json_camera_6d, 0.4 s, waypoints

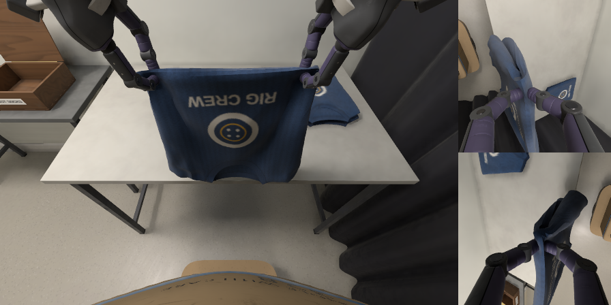R 124 -141 310, -9 15 99, 0 99 -15, 1, tips 0 0 144, 0 18 145. L -123 -140 311, 21 16 96, 0 -99 16, 2, tips 0 -3 142, 0 -21 145. Base. Head 0 53. Camera 566, 0 -60 -80
{"right": {"position": [0.124, -0.141, 0.310], "rotation": [0.996, 0.009, 0.086, 0.003, 0.989, -0.149], "gripper": 0.001, "thumb": [0.000, 0.000, 0.144], "index": [0.000, 0.018, 0.145]}, "left": {"position": [-0.123, -0.140, 0.311], "rotation": [-0.978, 0.033, 0.207, 0.001, -0.987, 0.161], "gripper": 0.002, "thumb": [0.000, -0.003, 0.142], "index": [0.000, -0.021, 0.145]}, "base": [0.000, 0.000, 0.000], "head": [-0.002, 0.922]}

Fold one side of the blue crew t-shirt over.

{"right": {"position": [0.124, -0.110, 0.319], "rotation": [0.996, 0.011, 0.087, 0.003, 0.988, -0.153], "gripper": 0.000, "thumb": [0.000, 0.026, 0.125], "index": [0.000, -0.020, 0.122]}, "left": {"position": [-0.123, -0.109, 0.320], "rotation": [-0.977, 0.034, 0.208, 0.000, -0.987, 0.163], "gripper": 0.000, "thumb": [0.000, -0.025, 0.126], "index": [0.000, 0.019, 0.123]}, "base": [0.000, 0.000, 0.000], "head": [-0.003, 0.922]}
